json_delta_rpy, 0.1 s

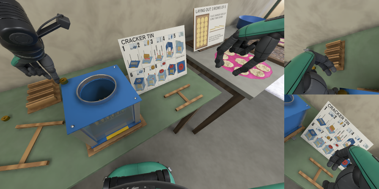R 362 -290 302, 0 0 -100, 88 48 0, 31, tips 15 24 124, 23 70 125, 7 70 125, -10 40 66, -22 39 59. L 475 278 211, 0 0 -100, -58 -81 0, 32, tips 9 -24 124, 24 -71 126, 7 -70 125, -10 -40 64, -21 -38 55. Base. Head -7 42. Camera 151 -9 475, 62 -9 -78, -12 -99 2

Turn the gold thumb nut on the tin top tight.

{"left": {"position": {"x": 2.9, "y": -4.8, "z": -0.5}, "grip": 0.34}}
